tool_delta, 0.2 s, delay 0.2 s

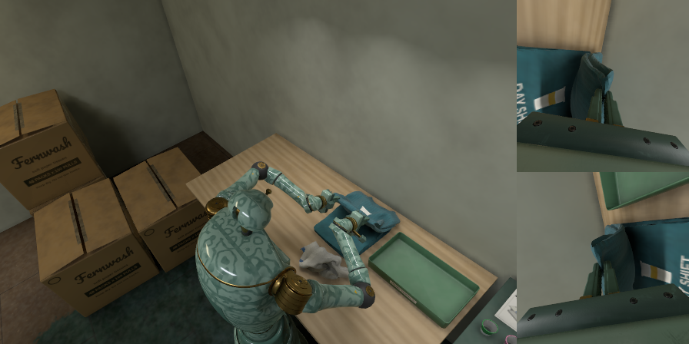R 336 1238 943, 70 50 51, -41 87 -29, 7. L 227 1237 1091, 70 49 51, 41 -87 28, 6. Base. Camera 1428, -10 67 74, 99 14 0

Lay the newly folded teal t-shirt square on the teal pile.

R499540486494500500498 L501458486507501499498 B500500500
